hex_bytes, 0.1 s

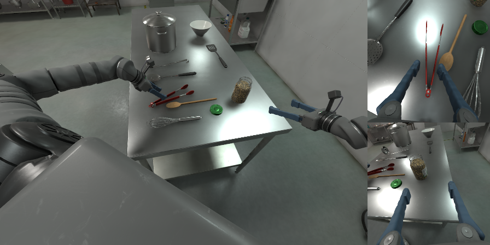R 441 482 434, -30 47 83, 94 0 34, 108. L -126 554 597, 50 82 29, 50 0 -86, 50. Camera 617, 0 81 59, 100 0 0

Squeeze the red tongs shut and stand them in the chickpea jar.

8007FF8008008008002057F18067F5800800800986
